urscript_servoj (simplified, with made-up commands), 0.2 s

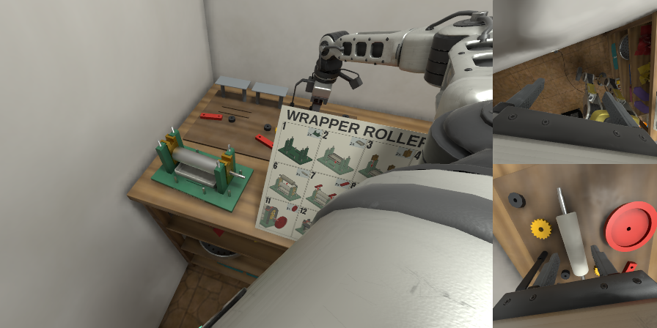R joints 71 75 -91 61 -84 71 -46, 398 -592 895, 0 1 -100, -52 86 1, 60. L joints 11 110 13 135 -59 92 -135, 263 307 1148, 0 0 -100, 0 -100 0, 110. Torso joints 474. Base. Head -40 51. Camera 98 -49 1341, 48 -40 -78, -64 -77 0
right: servoj([1.2449, 1.3137, -1.5914, 1.0712, -1.4736, 1.2385, -0.8011])
right: rq_move(117)
left: servoj([0.1912, 1.9250, 0.2199, 2.3484, -1.0311, 1.6069, -2.3482])
left: rq_move(0)
set_torso([0.474])
set_base([0.000, 0.000, 0.0000])
set_head([-0.6976, 0.8890])

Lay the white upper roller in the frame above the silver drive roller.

right: servoj([1.2125, 1.2927, -1.5991, 1.0500, -1.4726, 1.1968, -0.8094])
left: servoj([0.1900, 1.9256, 0.2206, 2.3480, -1.0309, 1.6062, -2.3484])
set_base([0.000, 0.000, 0.0004])
